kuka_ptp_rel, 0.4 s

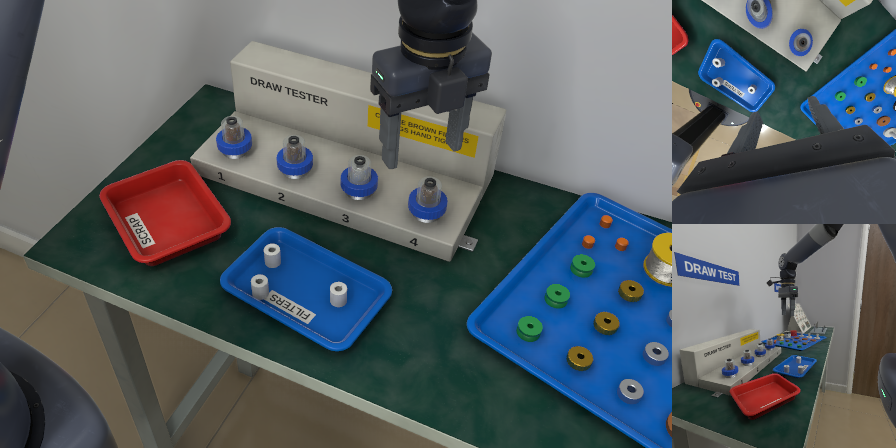R joints 24 42 66 0 71 101, 550 -216 224, 0 0 -100, 82 -58 1, 68. Torso joints 537. Base. Camera -19 -460 722, 60 37 -71, 53 -85 0

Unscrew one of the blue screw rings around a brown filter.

PTP_REL {A1 -4.44, A2 11.14, A3 -9.89, A4 0.03, A5 -1.16, A6 41.35}
